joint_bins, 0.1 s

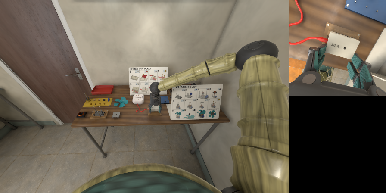R joints 116 32 44 110 103 57 67, 681 -146 69, -3 -4 -100, -4 -100 4, 71. Torso joints 702. Camera 134 -8 708, 75 -7 -66, -9 -100 0

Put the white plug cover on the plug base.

128 128 128 128 128 128 128 137 128
